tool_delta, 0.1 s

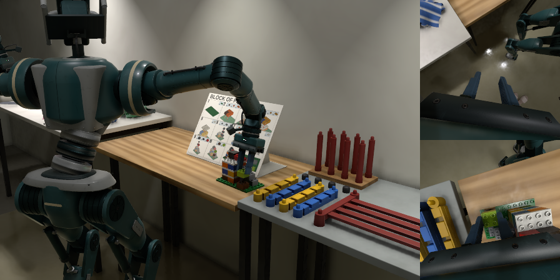R 116 509 1383, -19 97 -16, -65 0 76, 30. L -845 263 1778, 34 94 -1, -4 1 -100, 40. Base. Camera 584, 0 28 96, 100 1 0

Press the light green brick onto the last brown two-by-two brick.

R497500511500500500470 L500500500 B500500500
